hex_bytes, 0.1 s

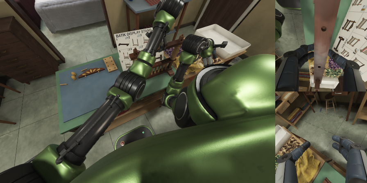R 449 393 417, 74 65 -16, -41 25 -88, 58, tips 0 -38 145, 12 37 147, -12 37 147. L 136 380 533, 17 99 4, -41 3 91, 30, tips 0 24 144, 12 -23 147, -12 -24 146. Base. Head -26 61. Camera 673, 0 88 48, 100 0 0

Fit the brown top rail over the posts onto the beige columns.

8008008008008008008828008008008008008008008008007FE7FF7E9800800800BDF8008108038007E38038007E3801800800800800800
